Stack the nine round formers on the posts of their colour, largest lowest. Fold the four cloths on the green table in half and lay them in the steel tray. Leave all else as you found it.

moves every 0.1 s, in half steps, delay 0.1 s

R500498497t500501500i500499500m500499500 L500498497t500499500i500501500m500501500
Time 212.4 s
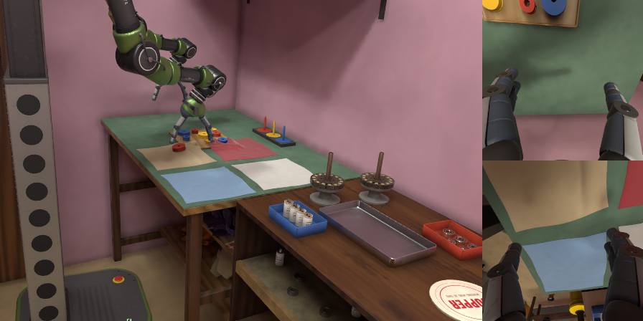C521 R468641660500600500592500539126t500425646i512574647m488574647e431561602 L428632783500600500408500461126t500575645i512426647m488426647e397552721

R501498496503498497500t500509500i500491500m500491500 L500498494500504500500t500491500i500509500m500509500
R504496493504492493500t500512500i500488500m500488500 L502498491500510500500t500488500i500512500m500512500
R507494490505486488500t500511500i500489500m500489500 L505498486500516500500t500489500i500511500m500511500
R509492487508480483500t500510499i500490499m500490499 L508498483500522500500t500489500i500511500m500511500
R512490484509476478500t500511500i500489500m500489500 L510498480500528500500t500489500i500511500m500511500
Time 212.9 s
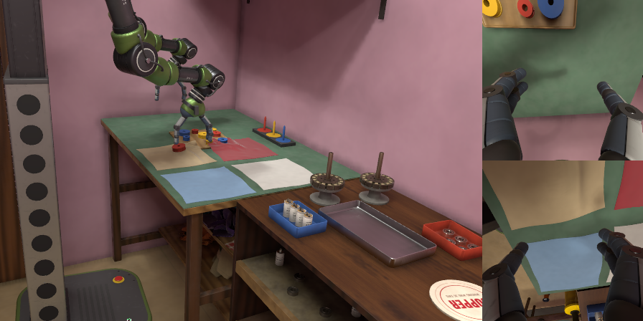C521 R469640659504600502590495543106t500437646i512561647m488561647e430562601 L429632782500600500406500467107t500563646i512439647m488439647e397552720

R516490482510472474500t500511500i500489500m500489500 L512500478500534500500t500489500i500511500m500511500
R517488481509468475500t500512500i500488500m500488500 L514500475501536499500t500498500i500502500m500502500
R519488482506464478500t500511500i500489500m500489500 L513500477501536499500t500486500i500510500m500510500
R518488483502462483500t500511500i500489500m500489500 L513500477501532501500t500499500i500501500m500501500
R516490485496460486500t500511500i500488500m500488500 L512500478501530501500t500487499i500511500m500511500
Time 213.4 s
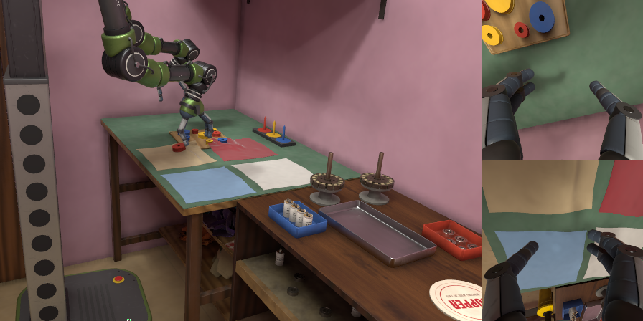C521 R473638656519597511576478562073t500454646i512544647m488544647e423564594 L432633777500600500400500491080t500548646i512451647m488451647e396555714

R515490486491460489500t500503500i500497500m500497500 L510500480500532500500t500502500i500500499m500500499
R515490486490460491500t500514498i500489499m500489499 L510502480500534500500t500502500i500499500m500499500
R515488486491460492500t500502500i500499500m500499500 L510500482500536500500t500505500
R514488488491460492500t500513497i500490498m500490498 L510502482500540500500i500498500m500498500
R514490488491462492500t500499500i500499500m500499500 L510500482501542499500
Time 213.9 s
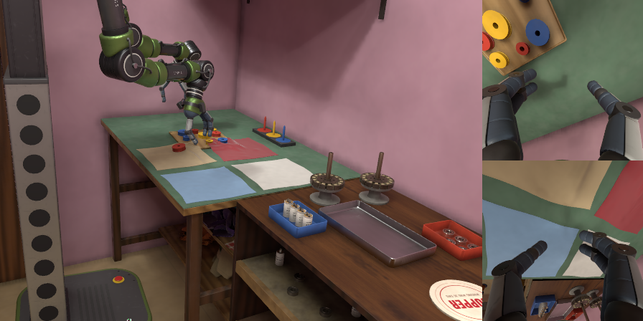C521 R476636654523597512552477582050t500467645i512534647m488534647e422565593 L434633774500600500401500516079t500548646i512452647m488452647e395558709

R514490488491464492500 L510502482501544499500
R515490486491464492500i500503501m500503501 L510502482500544500500
R515490486493464493500 L512502484500544500500
R514490488493462493500i500501500m500501500 L510502482500544500500
R514490488494462492500 L512500484501544499500
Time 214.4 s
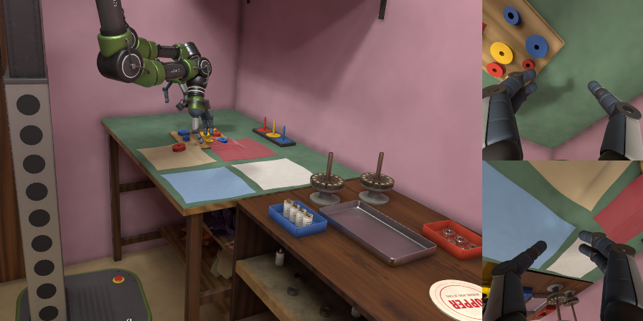C521 R480634651524596513526481595049t500467645i512533647m488533647e421565591 L437634771500600500412500547080t500549646i512452647m488452647e392560704

R514490488492462490500 L509502484501544499500
R514490488492464490500 L509500484500544500500
R514490488491464492500 L510502482500544500500
R514488488491464492500 L510502482500544500500
R514488488491462492500 L512502484501542499500
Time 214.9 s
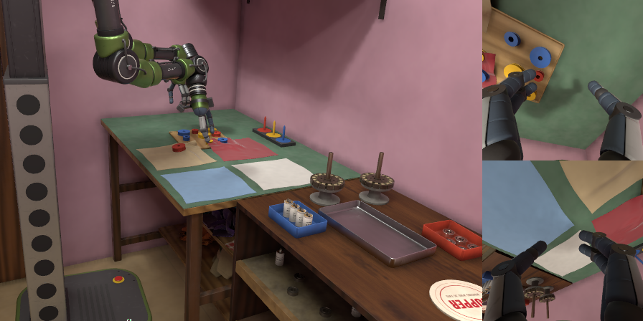C521 R483632649526595515498486599049t500466645i512533646m488533646e419565589 L439634767500600500432500574080t500549646i512452647m488452647e389562698

R514490488491462492500 L509502484501542499500
R512490489491460495500 L511500485501540499500
R512490489490460496500 L509502484500540500500
R512490489489458498500 L511500485500540500500
R512488489487458496500 L509502484500540500500
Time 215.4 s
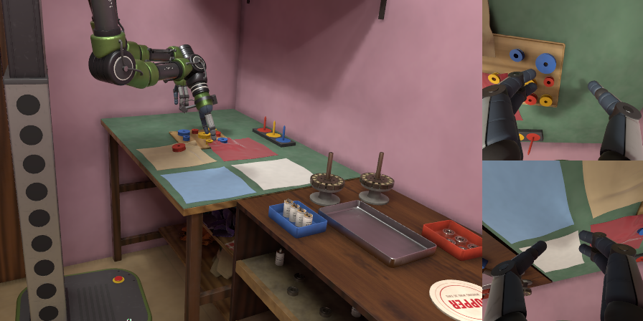C521 R486630647525596515468493595049t500466645i512533646m488533646e416566586 L442635765500600500458500591080t500549646i512452647m488452647e385564694

R512488489488458495500 L508502485501538499500
R511488491490458496500 L509500487501538499500
R512488489490458496500 L508502485500538500500
R512488489489458498500 L509500484500540500500
R511490488489458498500 L511502485500540500500
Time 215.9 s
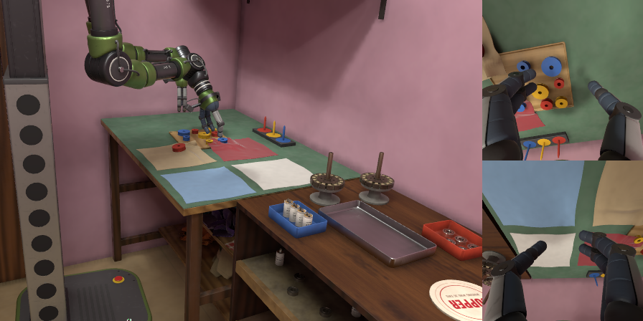C521 R489628645522596515440502580049t500466645i512533646m488533646e414566583 L444636762500600500486500599080t500549646i512452647m488452647e381565690

R511490491490458496500 L511502485501540499500
R511488491488458495500 L509502487501538499500
R511488491488458495500 L509500487501538499500
R511488491490458496500 L508500485500538500500
R512490489489458498500 L508502485500540500500
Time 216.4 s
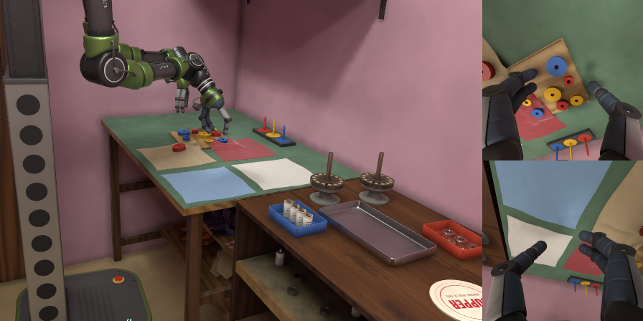C521 R491626644520597513418509557049t500466645i512533646m488533646e412566580 L446636759500600501515500599080t500549646i512452647m488452647e378565688

R511490491490460496500 L508502485499536499500
R511490491491464498500 L508500488499532499500
R507492493493470496500 L507500490499526499500
R505494494494478497500 L504500493500520500500
R501496496496486499500 L503500494501514499500
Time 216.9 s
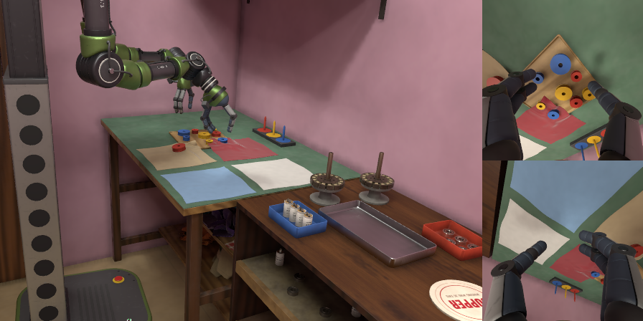C521 R494624642518598511406514532049t500466645i512533646m488533646e410566577 L448637757500600500539500592080t500549646i512452647m488452647e376566686

hold
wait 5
R497498497 L497498497
hold
hold
hold
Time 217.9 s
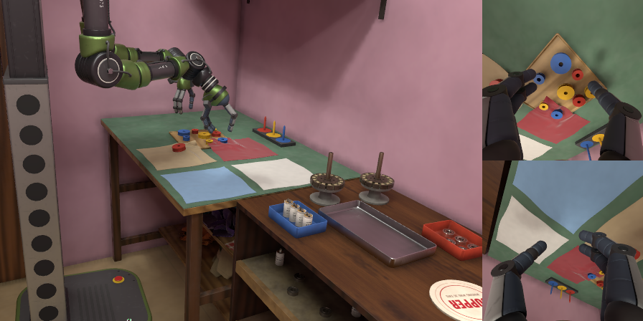C521 R494623642518598510405515528049t500466645i512533646m488533646e410566577 L448637756500600500543500590080t500549646i512452647m488452647e375566686

hold
L499498499
hold
R499498499e500508500 L499496499e500508500
Re500514500 Le500514500
Re500518500 Le499520499
Re500522500 Le499522499
Re500524500 Le499524499
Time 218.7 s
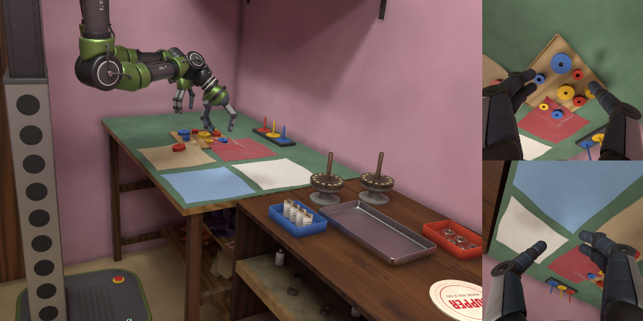C521 R494623642518598510405515528049t500466645i512533646m488533646e410568576 L448637756500600500543500590080t500549646i512452647m488452647e375568685

Re500530500 Le500530500
Re500532500 Le500532500
Re501538501 Le500538500
R499496499e501540501 Le500540500
Re503544503 Le500544500
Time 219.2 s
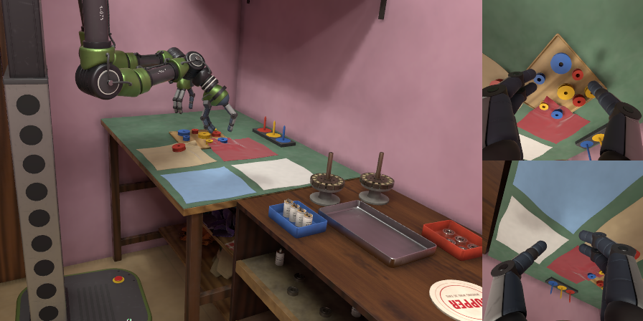C521 R494623642518598510405515528049t500466645i512533646m488533646e409574576 L448637756500600500543500590080t500549646i512452647m488452647e374574685

Re504546504 Le501546501
Re506550505 Le501548501
Re505552507 Le503550503
Re506552508 Le504552504
Re508552510 L499496499e506552505
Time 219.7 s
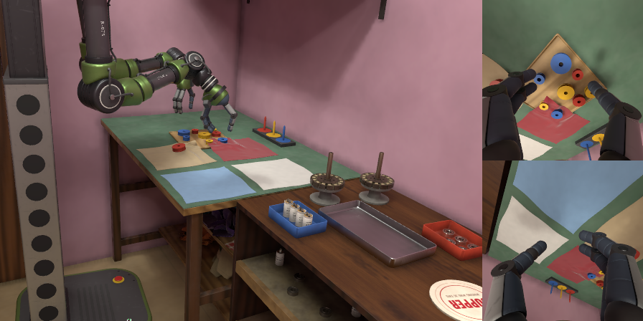C521 R494623642518598510405515527049t500466645i512533646m488533646e410584577 L448637756500600501543499590080t500549646i512452647m488452647e374584685

Re509552511 Le506552505
Re509552511 Le507552507
Re511552512 Le509552508
Re512552514 Le510552509
Re514552515 Le510552509
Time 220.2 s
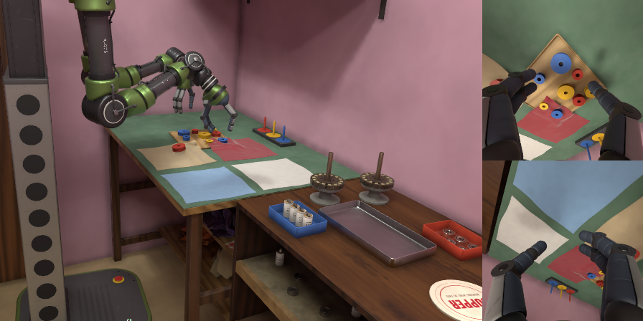C521 R494623642518598510405515528049t500466645i512533646m488533646e412596579 L448637756500600500543499590080t500549646i512452647m488452647e375595685

Re515552516 Le512550511
Re515552516 Le512550511
Re517550518 Le513550512
Re517550518 Le515550513
Re518550519 Le515548513
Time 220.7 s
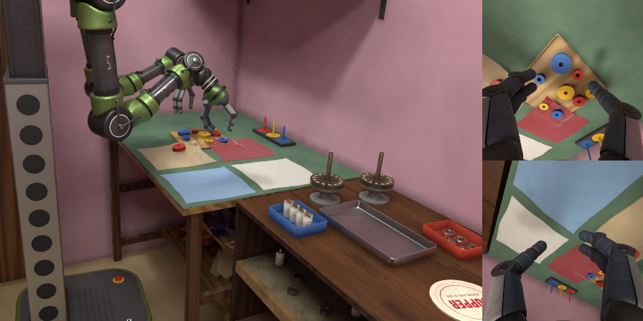C521 R494623642518598510405515528049t500466645i512533646m488533646e415607582 L448636756500600501543499590080t500549646i512452647m488452647e377606687

Re520548520 L499500499e516548515
Re520548523 Le516548515
Re520548523 Le519548515
R500500497e521548524 Le521548516
Re523548526 Le522548517
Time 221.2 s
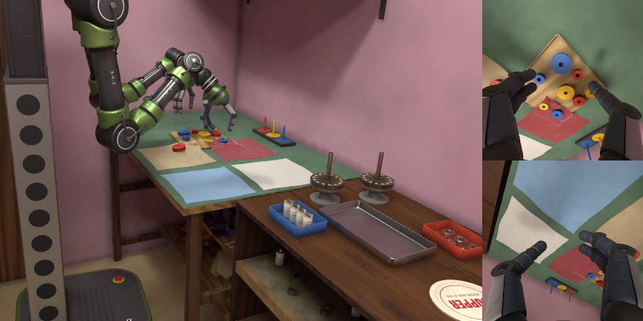C521 R494623642518598510405515528049t500466645i512533646m488533646e418617586 L448637756500600501543499590080t500549646i512452647m488452647e380617690

Re520542523 L500500497e521542516
R499500499e518534519 Le518534513
Re515526516 Le513526512
Re512522514 Le512522511
Re511518512 Le510518509
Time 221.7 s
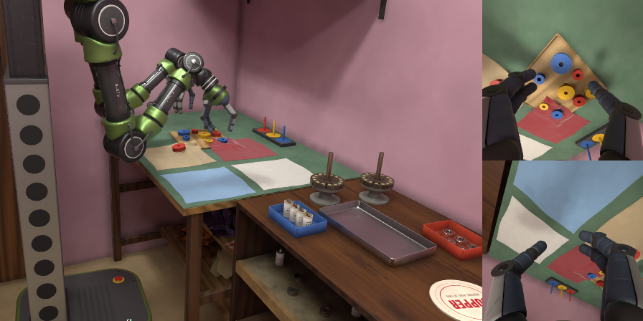C521 R494623642518598510405515528049t500466645i512533646m488533646e423626591 L448637756500600500543500590080t500549646i512452647m488452647e384625693

hold
R499500499e507512507 Le507510507
hold
hold
hold
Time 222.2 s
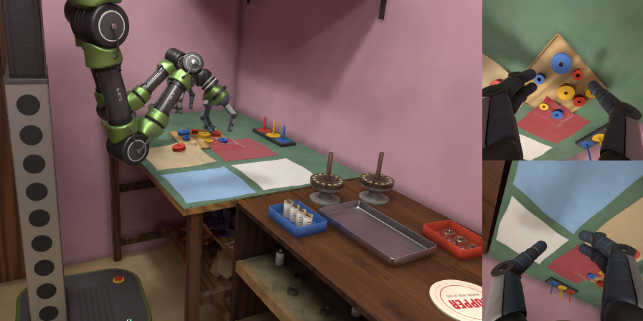C521 R494623642518598510405515528049t500466645i512533646m488533646e424629593 L448637756500600500543500590080t500549646i512452647m488452647e385628694

hold
L497500497
B501500500
L495500493 B502500501
L495500490 B504501502
L495500488500502500500 B506501503
L492500485 B508502504
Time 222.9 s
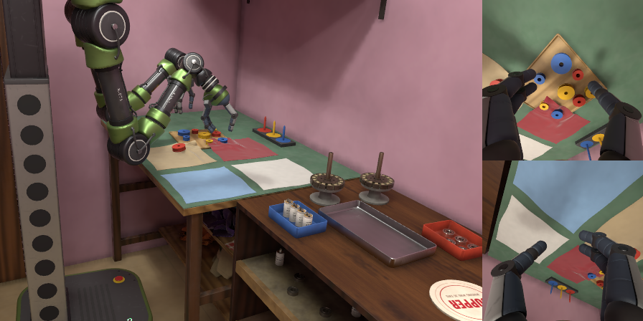C521 R494623642518598510405515527049t500466645i512533646m488533646e425629594 L448637756500600500543500590080t500549646i512452647m488452647e385629694

L492500482 B509502504
L489498479500502500500 B510502504
L489498477 B511502505
L486498474500504500500 B512503506
L487500472 B513503506
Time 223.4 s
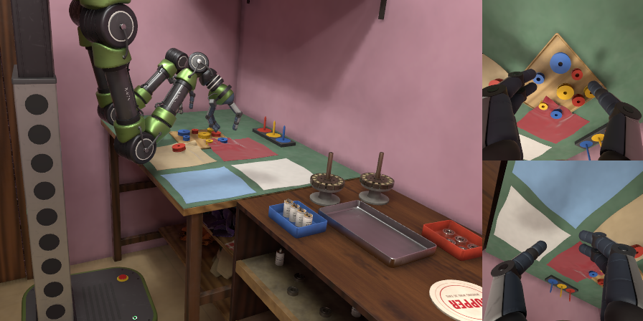C521 R498623647518598510405515526049t500466645i512533646m488533646e430629597 L449637756500600500543500590080t500549646i512452647m488452647e386629695

L486500471500504500500 B514503507
L484498470500504500500 B515503507
L484500467 B515503508
L484498467500504500500 B516503508
L483500466 B516503508
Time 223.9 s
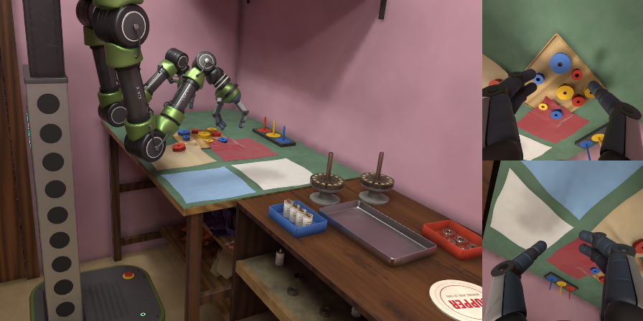C521 R504623655517598511404515523049t500466645i512533646m488533646e437629603 L449637757500600501543499590080t500549646i512452647m488452647e386630695

L483498466500504500500 B517504507
L483500466499504501500 B517504508
L483498466499504501500 B517504508
L483500466500504500500 B516503508
L483498466500504500500 B516503507
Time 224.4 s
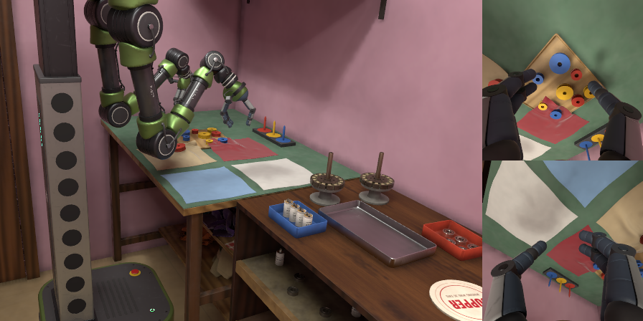C521 R510623663517598511403515521049t500466645i512533646m488533646e444629610 L449637757500600500543500590080t500549646i512452647m488452647e387631697

L483498466500504500500 B515503507
L484498467 B514503507
L486500471500504500500 B514503507
L486500471 B513503506
L487500475 B512503506
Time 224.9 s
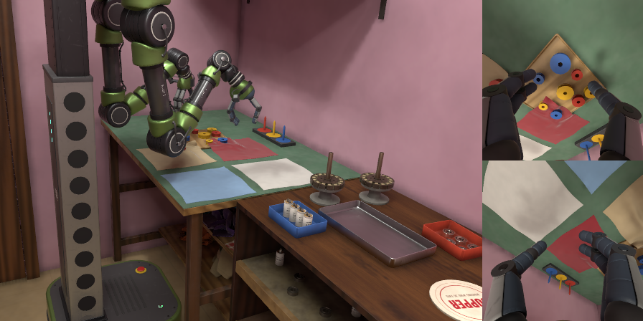C521 R516623672517598512403515518049t500466645i512533646m488533646e451629617 L449637757500600501543500590080t500549646i512452647m488452647e386631697

L487498475499502499500 B511502505
L489498479 B510502505
L490498481500502500500 B508501504
L492498485500502500500 B506501503
L494498486 B505501502
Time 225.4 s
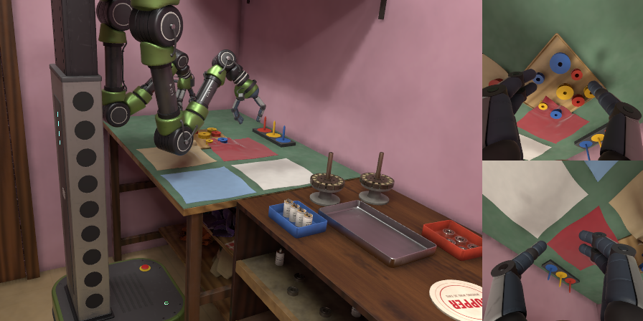C521 R520623678517598512402514516049t500466645i512533646m488533646e456629622 L449637757500600500543500590080t500549646i512452647m488452647e385631698

L495498490 B504501502
L495500493
hold
hold
hold
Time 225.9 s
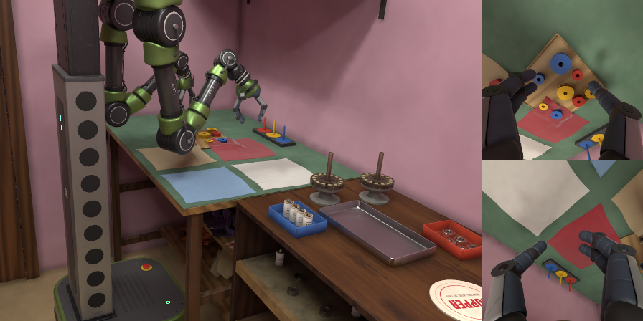C521 R521623680516598512402514516049t500466645i512533646m488533646e458629623 L448637756500600500543500590080t500549646i512452647m488452647e385631697

hold
hold
L499510499t500498500i500502500m500502500
L499520499500498500500t500496500i500505500m500505500
L497536497500496500500t500496500
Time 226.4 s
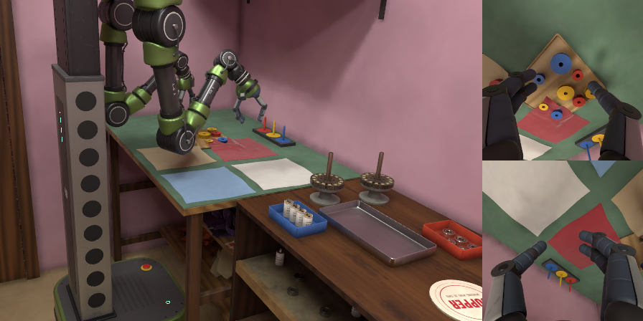C521 R521623680516598512402514516049t500466645i512533646m488533646e458629623 L448638756500600500543500590079t500548646i512453647m488453647e385631697

L498546496500494500500t500500499i500501500m500501500
L498556496500492500500t500493500i500505500m500505500
L500562497500492500500t500498500i500502500m500502500
L499558499501492499500t500493500i500506500m500506500
L499552499501494499500t500501500i500499500m500499500
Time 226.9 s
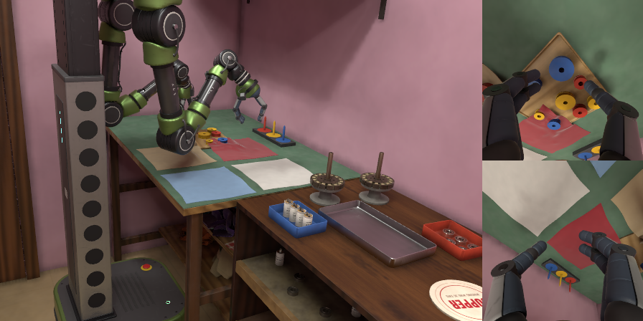C521 R520623680516598512402515516049t500466645i512533646m488533646e458629623 L448649756500600500538500592067t500542646i512458647m488458647e380630694

L500540497500496500500t500501500i500499500m500499500
L500530497500496500500
L500518497
L499508499
hold
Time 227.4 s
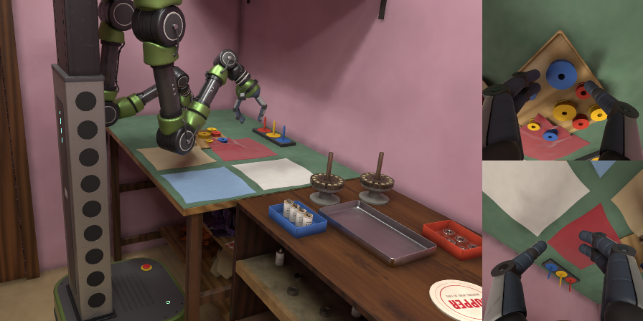C521 R521623680516598512402515516049t500466645i512533646m488533646e458629623 L448656756500600500535500594068t500543646i512458647m488458647e376630692

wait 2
L499500499
L499506499
L497510497
L497512497
L497512497
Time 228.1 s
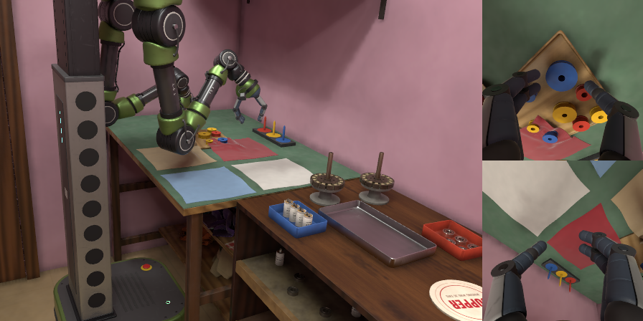C521 R521623680516598512402515516049t500466645i512533646m488533646e458629623 L448658756500600500535500594068t500543646i512458647m488458647e376629691

L499514499
L499514499
L499514499
L499512499
L497512497
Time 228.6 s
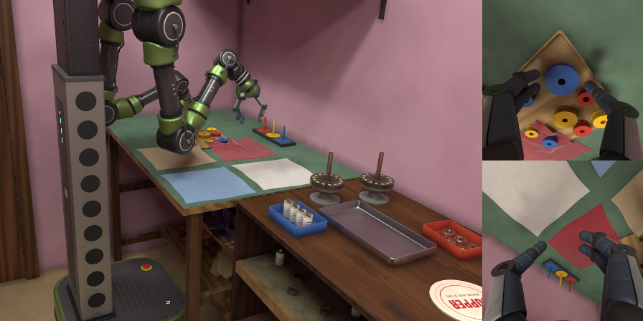C521 R521623680516598512402515516049t500466645i512533646m488533646e458629623 L448661756500600500535500594068t500543646i512458647m488458647e375629691

L500508497
L500506497
hold
L499504499
hold
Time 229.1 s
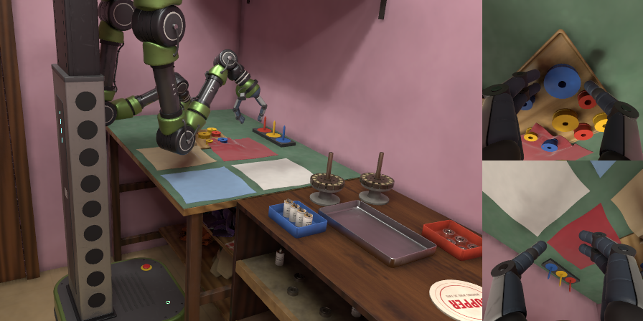C521 R520623680516598512402515516049t500466645i512533646m488533646e458629623 L448663755500600500535500594068t500543646i512458647m488458647e374629690

L499504499
hold
L499504499
L499504499
L499504499
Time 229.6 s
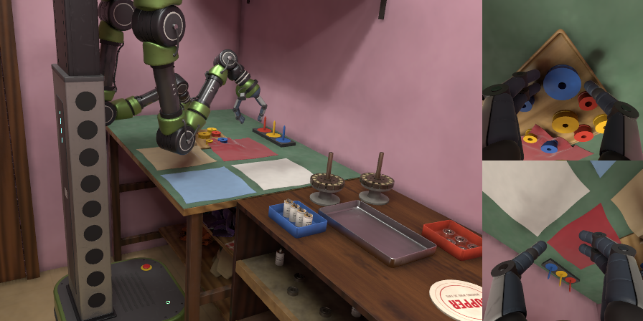C521 R520623680516598512402515516049t500466645i512533646m488533646e458629623 L448664755500600500535500594068t500543646i512458647m488458647e374629690

L499504499
L499498499
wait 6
L499496499
L499494499
hold
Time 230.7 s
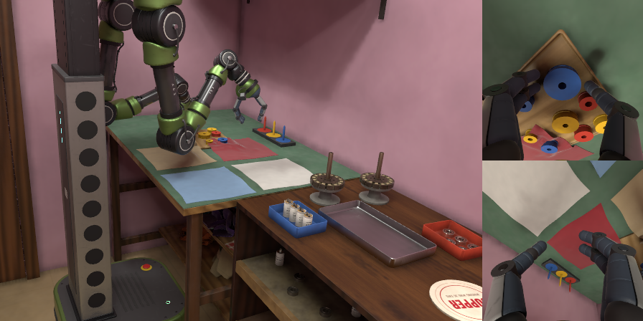C521 R521623680516598512402515516049t500466645i512533646m488533646e458629623 L448663755500600500535500594068t500543646i512458647m488458647e374629690

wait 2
L500500500t500496500i500504500m500504500
L500502500t500495500i500505500m500505500
Lt500495500i500505500m500505500
Lt500495500i500505500m500505500
Lt500495500i500505500m500505500
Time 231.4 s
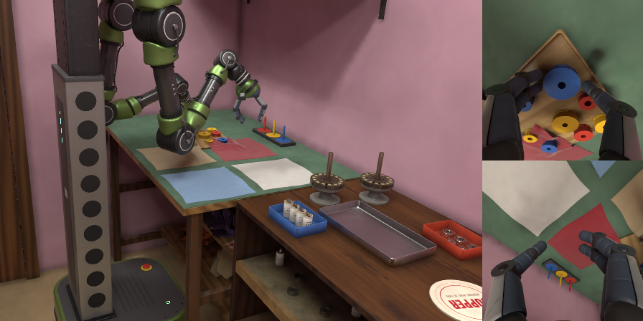C521 R520623680516598512402515516049t500466645i512533646m488533646e458629623 L448663756500600500535500594061t500539646i512461647m488461647e374629690

Lt500495500i500505500m500505500
Lt500495500i500505500m500505500
Lt500498500i500505500m500505500
Lt500498500i500502500m500502500
Lt500492498i500505499m500505499
Lt500487497i500508498m500508498
Lt500485497i500510498m500510498
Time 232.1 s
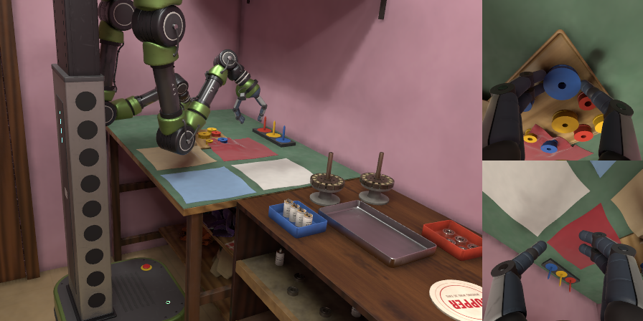C521 R520623680516598512402515516049t500466645i512533646m488533646e458629623 L448663756500600500535500594050t500534646i512467647m488467647e374629690

Lt500486497i500511498m500511498
L499496499
L499482499
L500466497
L507444498
L516430501
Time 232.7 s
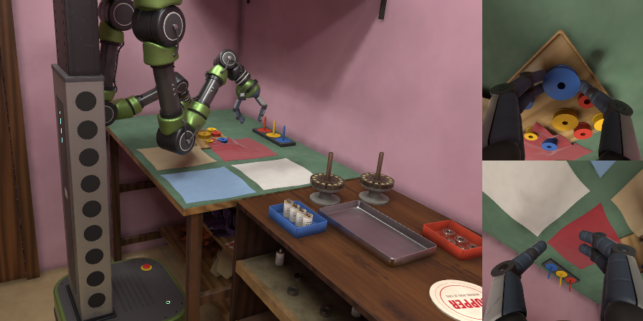C521 R520623680517598512402515516049t500466645i512533646m488533646e458629623 L448661756500600500535500594048t500532645i512468647m488467647e375629690

L537426504500502500500
L560430505500506500500
L580440507
L592452508500508500500
L597458509500508500500
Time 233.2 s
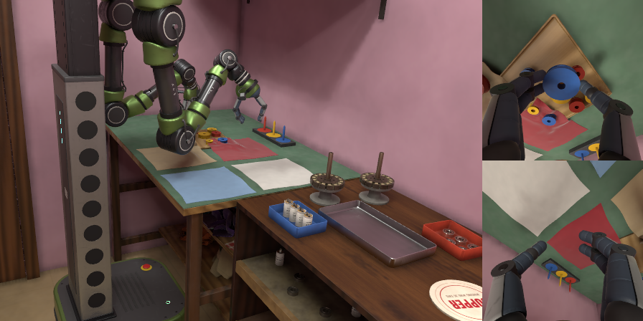C521 R520623680517598512402515516049t500466645i512533646m488533646e458629623 L457647756500600500537500593048t500532645i512468647m488467647e386631699

L598462507500508500500
L598464507500506500500
L599468506500506500500
L602474506500508500500
L604480504
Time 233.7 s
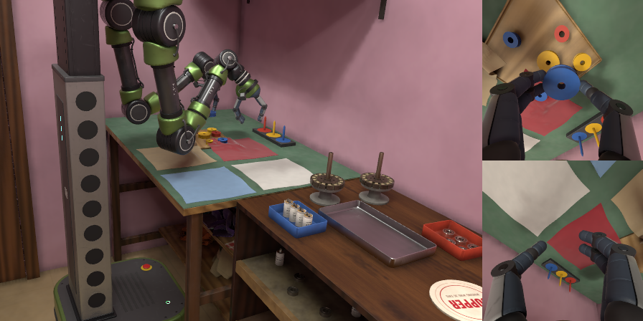C521 R521623680517598512402515516049t500466645i512533646m488533646e457629623 L479639758499600500542500591048t500532645i512468647m488467647e406630710

L604486504500508497500
L603490502500508497500
L603494502500508497500
L602494500501506499500
L594494501501506499500
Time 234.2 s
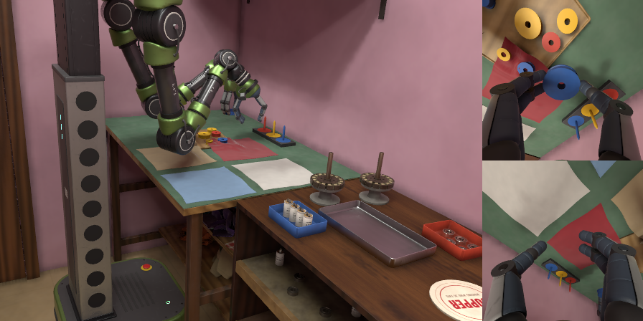C521 R521623680517598512402515516049t500466645i512533646m488533646e457629623 L501637759500600500547500588048t500532645i512468647m488467647e424624716

L582494498501506499500
L564496498
L547496499
L525496499499502499500
L511496499
